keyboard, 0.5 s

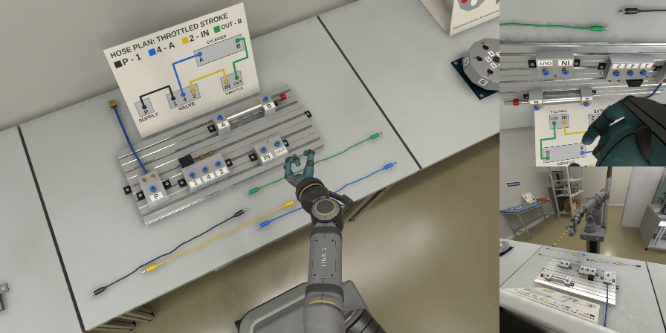R 164 911 415, 13 2 99, -62 78 7, 13, tips 14 22 90, 14 58 91, 5 37 62. Camera 2048, 4 92 38, 100 -4 0

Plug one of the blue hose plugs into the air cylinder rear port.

> a3 f40 s3 k9 e8 j16 x1
